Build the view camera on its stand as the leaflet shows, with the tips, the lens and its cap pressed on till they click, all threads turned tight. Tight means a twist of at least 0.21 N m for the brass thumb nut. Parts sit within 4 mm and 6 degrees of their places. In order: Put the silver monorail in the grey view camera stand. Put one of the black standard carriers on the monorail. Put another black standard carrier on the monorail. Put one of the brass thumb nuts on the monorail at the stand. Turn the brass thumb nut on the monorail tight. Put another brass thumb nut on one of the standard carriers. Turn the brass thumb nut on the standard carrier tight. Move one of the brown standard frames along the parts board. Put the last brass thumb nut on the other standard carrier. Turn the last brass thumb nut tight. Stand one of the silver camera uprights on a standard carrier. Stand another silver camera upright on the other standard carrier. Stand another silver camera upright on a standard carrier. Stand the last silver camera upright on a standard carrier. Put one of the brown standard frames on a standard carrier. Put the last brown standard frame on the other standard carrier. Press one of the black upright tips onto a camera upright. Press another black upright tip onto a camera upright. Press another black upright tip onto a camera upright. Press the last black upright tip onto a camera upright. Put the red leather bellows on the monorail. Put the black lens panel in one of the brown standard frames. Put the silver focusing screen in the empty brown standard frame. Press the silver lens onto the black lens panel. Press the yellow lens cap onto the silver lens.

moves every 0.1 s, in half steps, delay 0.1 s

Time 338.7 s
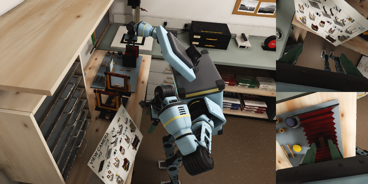C542 R490752675499600500599501487036e556698635 L520705418474596499495500600110e566682355

R500522500
R500514500
hold
hold
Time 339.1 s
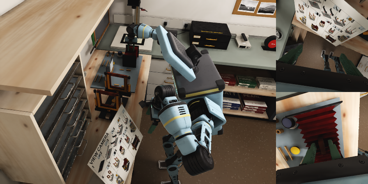C542 R490756675499600500599501487036e556699635 L520705418474596499495500600110e566682355

hold
R500500500500500500464
hold
hold
hold
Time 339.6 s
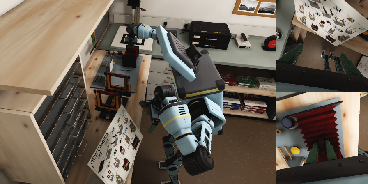C542 R490756675499600500599501487015e556699635 L520705418474596499495500600110e566682355

hold
hold
R500490500
R500472500
R500450496500494500500e498476500
